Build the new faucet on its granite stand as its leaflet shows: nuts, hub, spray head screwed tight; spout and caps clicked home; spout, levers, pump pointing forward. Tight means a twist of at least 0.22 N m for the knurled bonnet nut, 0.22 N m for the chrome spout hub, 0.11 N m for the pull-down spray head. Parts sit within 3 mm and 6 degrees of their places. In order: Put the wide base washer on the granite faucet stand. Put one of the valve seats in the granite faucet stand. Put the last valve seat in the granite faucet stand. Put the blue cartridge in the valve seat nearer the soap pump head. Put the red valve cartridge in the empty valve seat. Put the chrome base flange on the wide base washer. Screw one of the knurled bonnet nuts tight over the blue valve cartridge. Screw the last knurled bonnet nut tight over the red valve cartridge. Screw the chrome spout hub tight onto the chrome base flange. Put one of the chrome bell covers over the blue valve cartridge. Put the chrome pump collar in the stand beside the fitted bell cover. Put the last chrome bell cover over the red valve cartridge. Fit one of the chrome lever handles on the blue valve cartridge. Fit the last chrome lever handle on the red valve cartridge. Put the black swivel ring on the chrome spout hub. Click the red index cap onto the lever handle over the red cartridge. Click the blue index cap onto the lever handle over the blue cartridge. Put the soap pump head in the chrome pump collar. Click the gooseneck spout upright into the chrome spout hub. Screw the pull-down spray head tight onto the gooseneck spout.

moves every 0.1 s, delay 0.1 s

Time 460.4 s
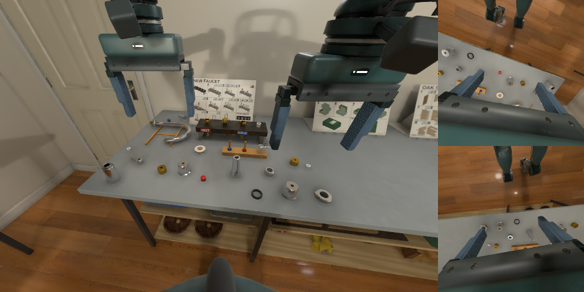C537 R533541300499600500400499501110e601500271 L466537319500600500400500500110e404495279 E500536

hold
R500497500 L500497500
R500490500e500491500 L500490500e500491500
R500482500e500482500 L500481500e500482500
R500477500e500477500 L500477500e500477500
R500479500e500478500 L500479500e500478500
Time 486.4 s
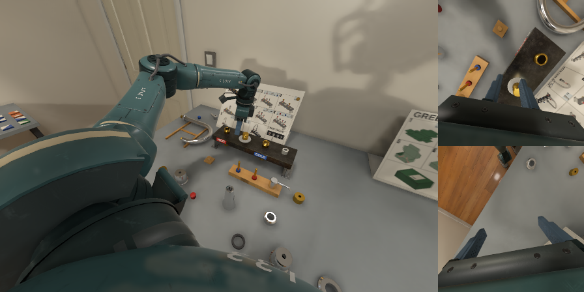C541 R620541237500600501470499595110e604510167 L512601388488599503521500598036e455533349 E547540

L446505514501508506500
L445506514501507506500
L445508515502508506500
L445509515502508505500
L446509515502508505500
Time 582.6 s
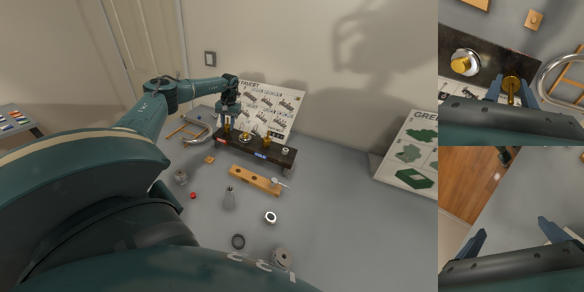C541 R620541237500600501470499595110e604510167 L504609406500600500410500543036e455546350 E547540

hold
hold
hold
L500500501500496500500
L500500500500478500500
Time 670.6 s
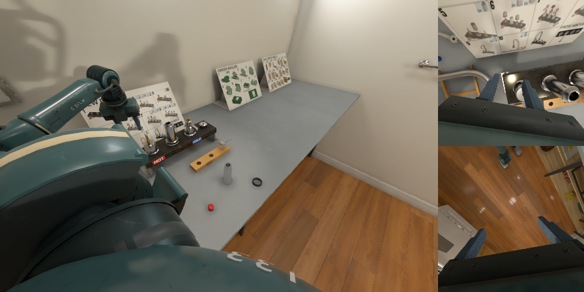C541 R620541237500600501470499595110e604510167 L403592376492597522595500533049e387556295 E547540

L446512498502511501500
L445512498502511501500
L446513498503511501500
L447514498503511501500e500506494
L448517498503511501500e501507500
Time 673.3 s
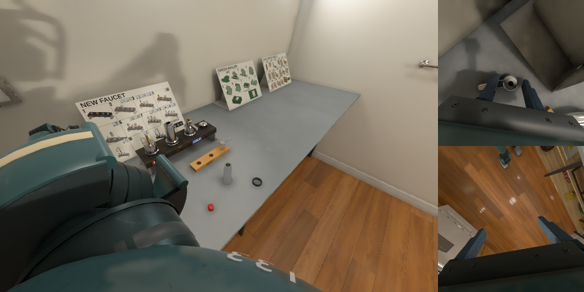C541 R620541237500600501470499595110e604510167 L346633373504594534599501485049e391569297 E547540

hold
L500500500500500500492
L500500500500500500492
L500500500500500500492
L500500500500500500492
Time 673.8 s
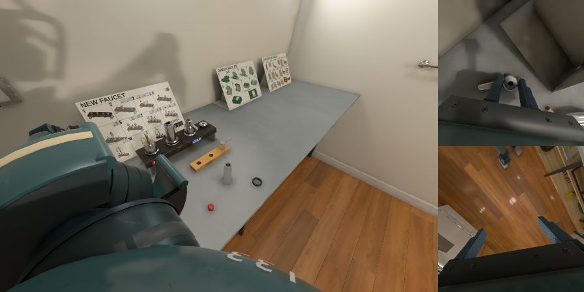C541 R620541237500600501470499595110e604510167 L346633373504594534599501485029e391569297 E547540

L500500500500500500492
hold
L500500500500500500492
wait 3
L500485500500498500500e497497495
L501470500500495500500e493492489
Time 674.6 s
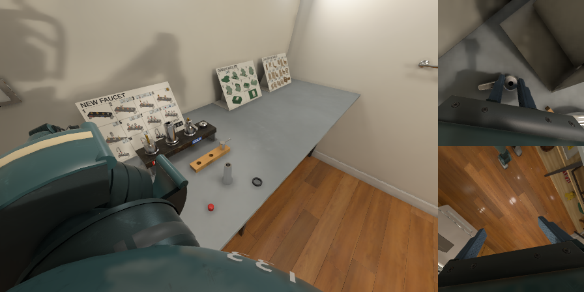C541 R620541237500600501470499595110e604510167 L346633373504594534599501486028e391569297 E547540

L505456501500493500500e490485484
L510451501500491500500e490484482
L517450502500491500500e492486482
L523453502500491500500
L531458503500491499500
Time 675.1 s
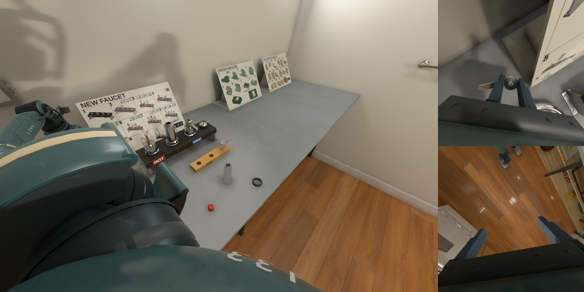C541 R620541237500600501470499595110e604510167 L352610374499594534600501500028e387563289 E547540

L537464503500490499500
L543470504500490499500
L546476505500491500500e499496498
L549481505500491500500e500498502
L550484505500490499500e501499507
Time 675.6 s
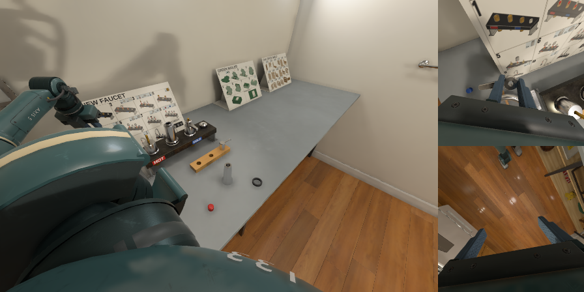C541 R620541237500600501470499595110e604510167 L373593376493594534598501517028e385558285 E547540

L551487505500490499500
L552487506500490500500
L552488505500491500500
L551487504500491499500e505495522
L550487504500490499500e508495528
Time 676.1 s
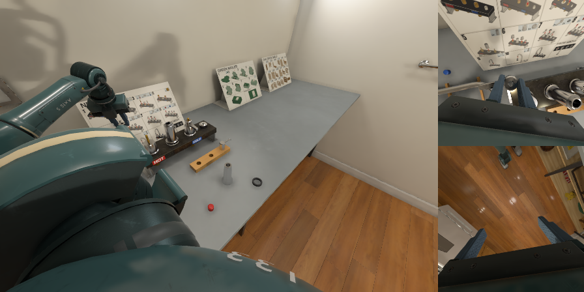C541 R620541237500600501470499595110e604510167 L400586379487594533594501534028e385555291 E547540

L550487505500490500500e510494531
L543490504500492500500
L533492503500494500500
L518495501
hold
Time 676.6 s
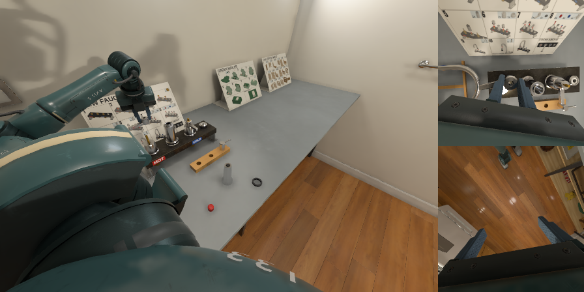C541 R620542237500600501470499595110e604510167 L421581381483594531588500547028e390552304 E547540

L500500500
hold
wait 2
B501499503
B504497510
B509494522
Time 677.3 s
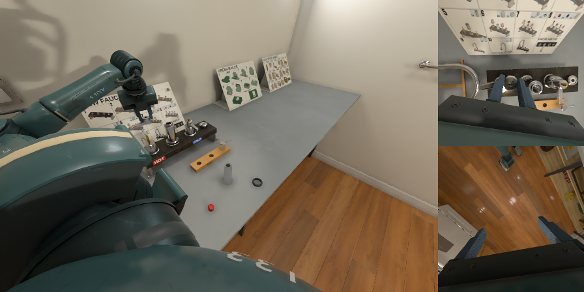C541 R620542237500600501470499595110e604510166 L422581381483594531588500547028e391552306 E547540

B513492534
B517489545
B521487554
B525485562
B528484570
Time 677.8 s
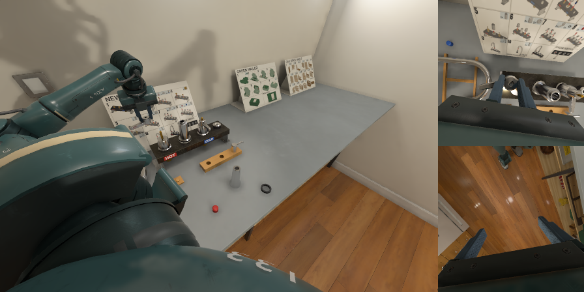C541 R620542237500600501470499595110e602510164 L422581381483594531588500547028e391552307 E547540

B530482576
B531482579
B532481581
B531481580
B531481580
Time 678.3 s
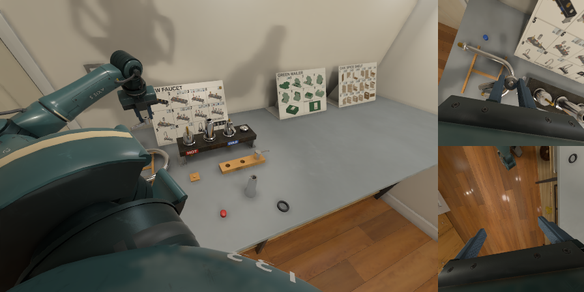C541 R620542237500600501470499595110e601510163 L422581381483594531588500547028e391552308 E547540

B529483575
B528484570
B525485563
B522487555
B518489546
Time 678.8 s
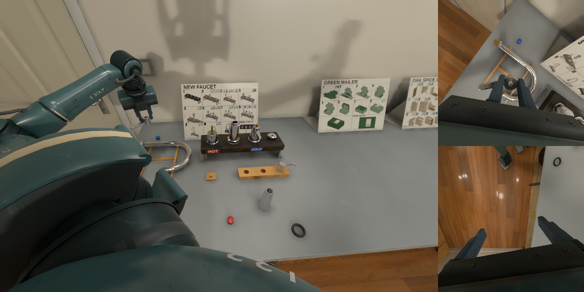C541 R620542237500600501470499595110e602510164 L422581381483594531588500547028e391552307 E547540

B513492534
B508494523
B504497512
hold
hold
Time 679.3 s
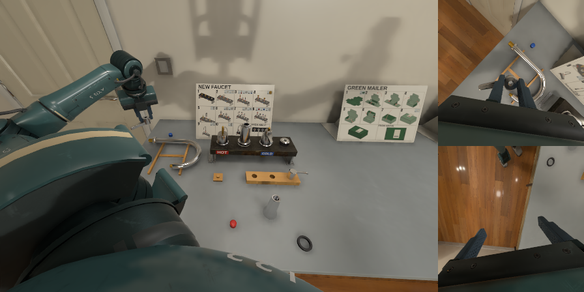C541 R620542237500600501470499595110e604510167 L422581381483594531588500547028e390552305 E547540

hold
hold
hold
L515499501500496500500
L531499503500493500500
L545498504500490500500
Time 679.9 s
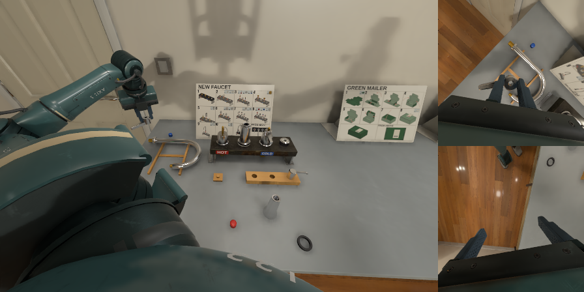C541 R620542237500600501470499595110e605510167 L424581381483594531587500549028e391552307 E547540

L551498504500488500500
L554497504500487500500
L555498504499487500500
L554498504499487500500
L555498505500487500500
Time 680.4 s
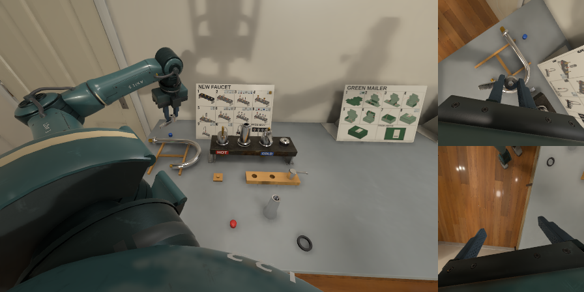C541 R620542237500600501470499595110e604510167 L449580383476594526575500566028e404545326 E547540

L554498504501488499500
L555498504501487499500
L554500504500487500500e550489526
L553502504500488500500e551489522
L550506504500488500500e549492517
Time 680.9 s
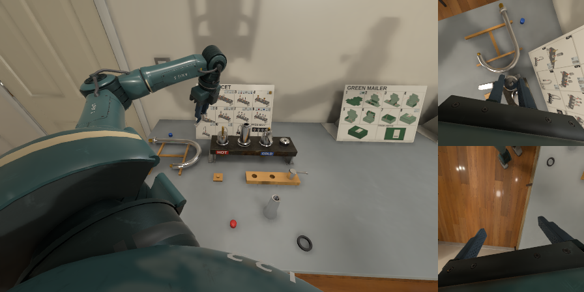C541 R620542237500600501470499595110e604510167 L478580386471594520557500582028e428540343 E547540

L544510503500489499500
L531513502500492499500
L516513501500495500500
L505511500
L501507500
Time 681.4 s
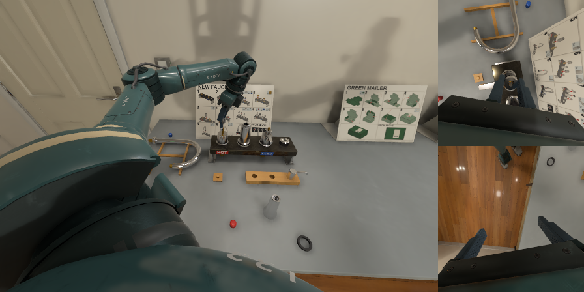C541 R620542237500600501470499595110e604510167 L497585387468594514542501591028e447539348 E547540

hold
hold
L500500500
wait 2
L500506500
L499514500501500499500
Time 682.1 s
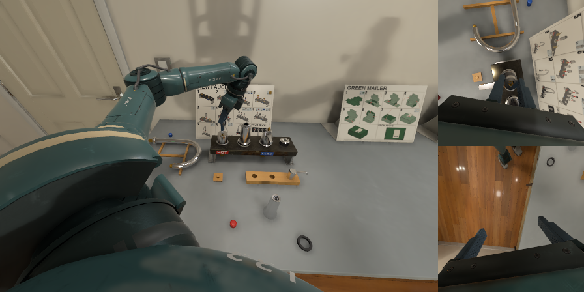C541 R620542237500600501470499595110e604510167 L498587387468594514542501591028e447540349 E547540

L499522500
L499525500
L500522500
L500516500
L500508500
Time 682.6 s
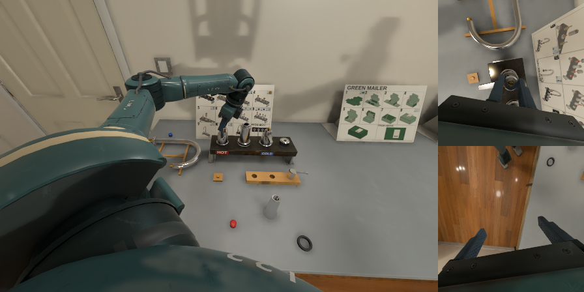C541 R620542237500600501470499595110e604510167 L497597387469594515542499591028e446543348 E547540

hold
hold
hold
L500501499500500500517
hold
hold
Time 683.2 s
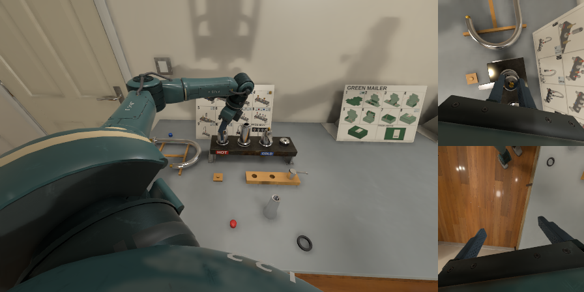C541 R620542237500600501470499595110e604510167 L497599387469594515542499591030e446544349 E547540

hold
hold
hold
L500495500
L502484498499502500500
L508479489499507499500
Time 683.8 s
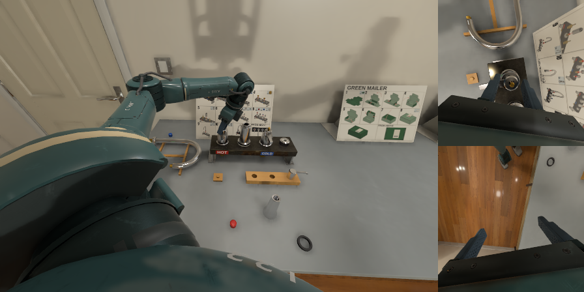C541 R620542237500600501470499595110e604510167 L497598387469594515542500591045e446544349 E547540

L517485475499512498500
L524495464498516497516
L527501459498518497500
L528505458497519497500e507498501
L528506459497519497500
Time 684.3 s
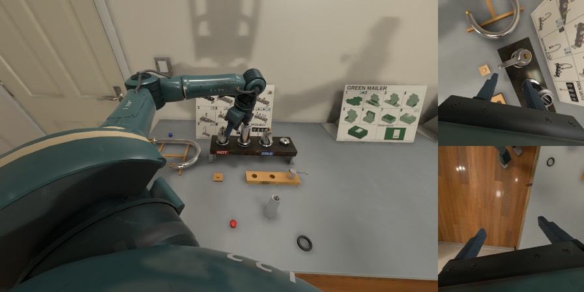C541 R620542237500600501470499595110e604510167 L508593372477595520564499577059e446542349 E547540

L528507458496519497500
L528509458496519497500
L528509458496519497500
L528508458497518498500
L527508458496519498500
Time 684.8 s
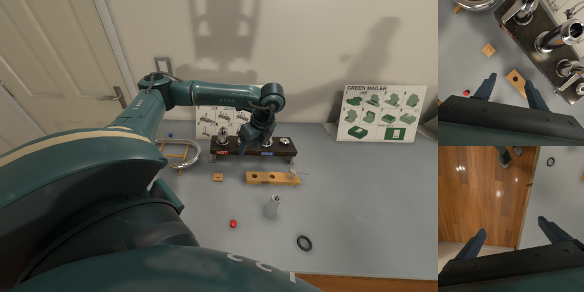C541 R620542237500600501470499595110e604510167 L523597350489597519586500551061e454543350 E547540

L527508458496519498500e525502500
L527508458496519499500e529501499
L528508457496519499500e532502498
L527508457496518499500
L527508457496518499500
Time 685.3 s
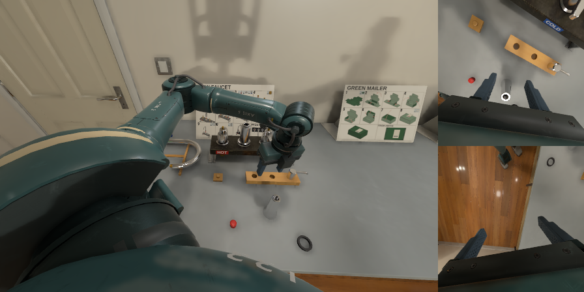C541 R620542237500600501470499595110e604510167 L537601328497599515598500519061e468544349 E547540

L526509458496519499500
L526510459496519500500
L526513459496518500500
L526516459495519500500
L523522461495519501500
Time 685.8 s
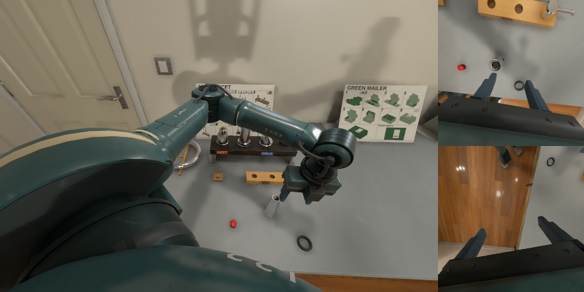C541 R620542237500600501470499595110e604510167 L551607305501600508599500485061e487548345 E547540

L521527465496519501500
L517533470497518501500e524514485
L512536479497517501500e517516487
L507534488497514501500
L503526494498510500500
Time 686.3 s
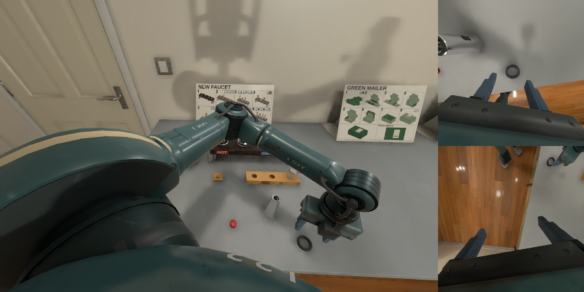C541 R620542237500600501470499595110e604510167 L560623290500600501589501453061e502556337 E547540

L501516498499505499500
L500510499499502500500
L500506501
hold
L500500500
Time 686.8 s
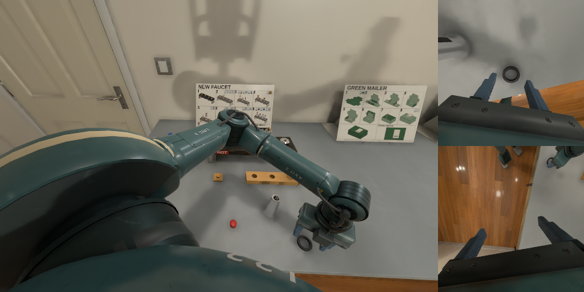C541 R620542237500600501470499595110e604510167 L561630289500600499585500447061e503561335 E547540

hold
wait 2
L501509500
L501518500501501500500
L500518500
L500512500
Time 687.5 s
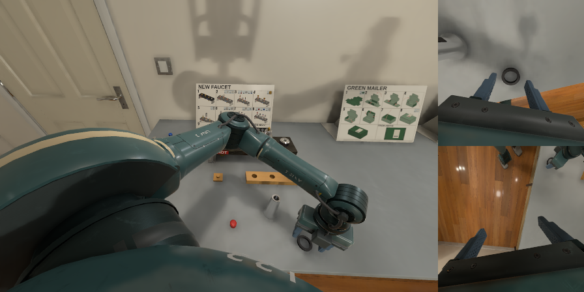C541 R620542237500600501470499595110e604510167 L561634289500600500585500447061e503563334 E547540

L500507500
hold
L500500500
L500499500500500500492
hold
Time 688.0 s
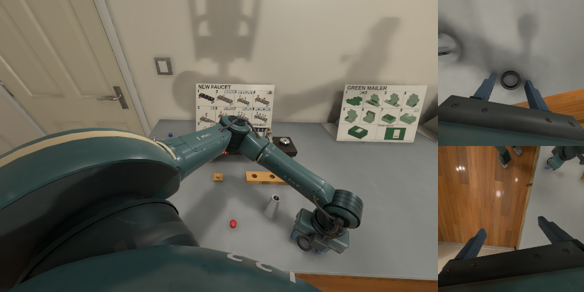C541 R620542237500600501470499595110e604510167 L561637289500600500585500447061e503565333 E547540

L500500500500500500492
hold
L500500500500500500492
hold
L500500500500500500492
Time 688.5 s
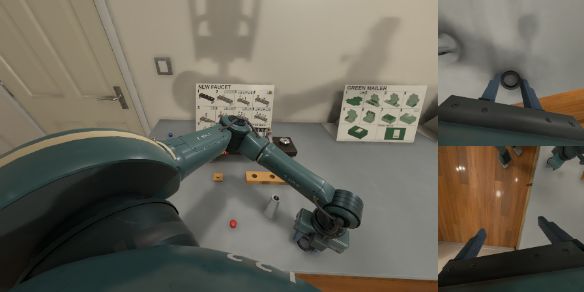C541 R620542237500600501470499595110e604510167 L561637289500600500585500447042e503565334 E547540

hold
hold
hold
L499485501500497500500
L498469504500493500500
L496457513500490500500
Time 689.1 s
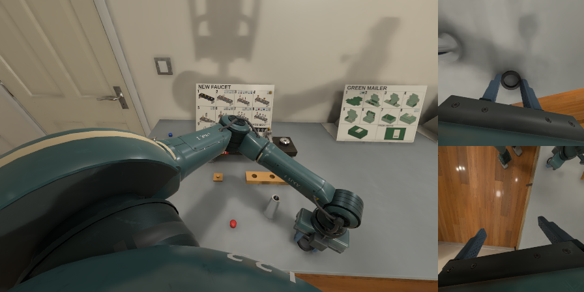C541 R620542237500600501470499595110e604510167 L561635289500600500585500448041e503564334 E547540

L492455522500488500500
L488457531500487500500
L486463537500487500500
L484469542500487501500
L483474544500487501500
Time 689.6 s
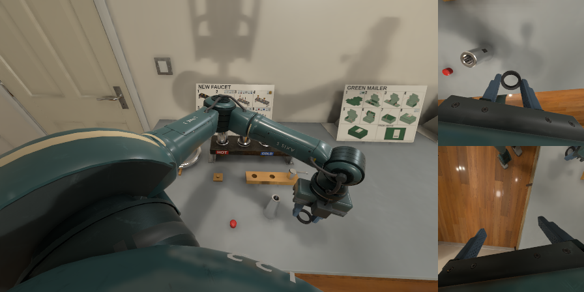C541 R620542237500600501470499595110e604510167 L556613302501600500594499467041e493553342 E547540

L482477546500487500500
L482480548500487500500e465487511
L482481549500486500500e466487509
L481482549500487501500
L481481549500487501500
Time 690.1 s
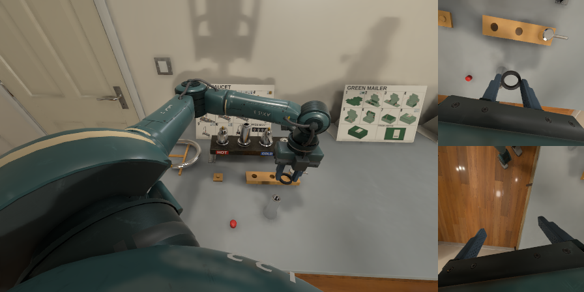C541 R620542237500600501470499595110e604510167 L547601326501600500600499491041e475546348 E547540

L482480549501487500500
L482482548501487500500
L482482548500487500500
L482482548500486500500
L481482549500486501500
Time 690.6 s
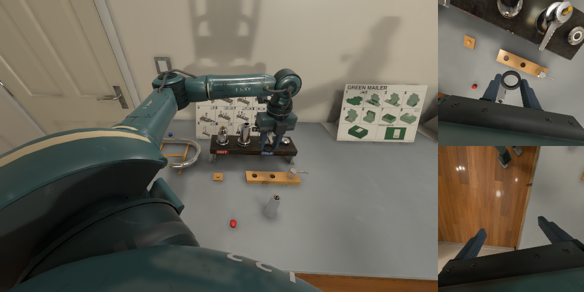C541 R620541237500600501470499595110e604510167 L537591352500600500599500515041e462542350 E547540

L481482550501487501500
L481484550501487500500
L482489548501487500500
L483495543501489500500
L489503530501492500500
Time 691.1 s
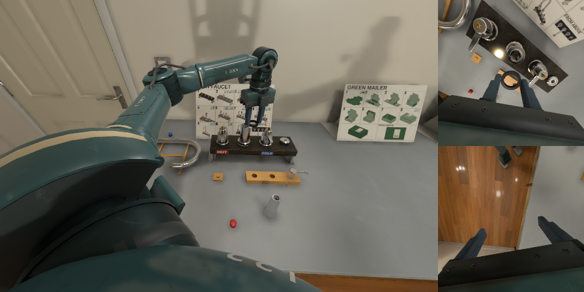C541 R620541237500600501470499595110e604510167 L527582378500600500592500539041e459539350 E547540

L494509517501494500500e502499501
L498511506
L500508502
hold
L500501500
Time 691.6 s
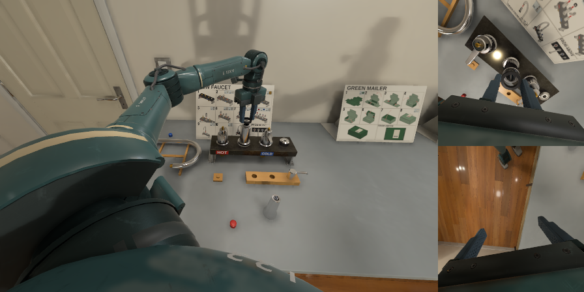C541 R620542237500600501470499595110e604510167 L523586386499600501588500547041e459540350 E547540

hold
hold
hold
L500506499499500500500
L500511499
L500513499
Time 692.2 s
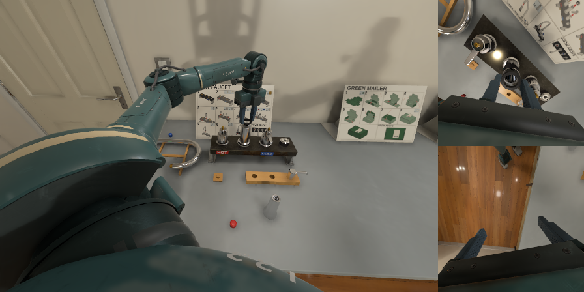C541 R620542237500600501470499595110e604510167 L523588386499600500589500546041e459541350 E547540

L500511500
L500506500
L500502500
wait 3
L500501500500500500517
hold
